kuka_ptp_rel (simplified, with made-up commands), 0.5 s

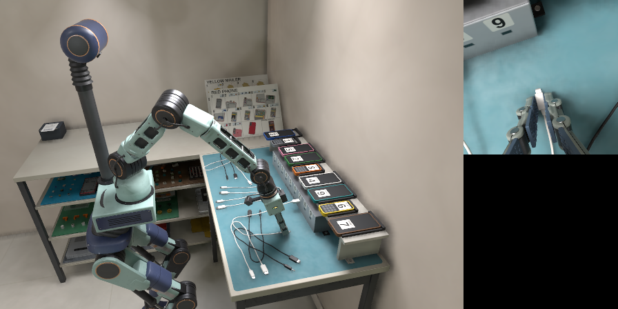R joints 49 40 26 101 -20 25 -9, 563 -250 25, 33 -2 -94, -8 -100 -1, 12. Torso joints 291. Base. Camera 191 -1113 871, 18 85 -49, 97 -23 -4

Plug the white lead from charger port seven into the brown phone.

PTP_REL {A1 1.94, A2 -2.24, A3 2.19, A4 -1.89, A5 1.63, A6 4.43, A7 -1.74}
GRIP(0.2)
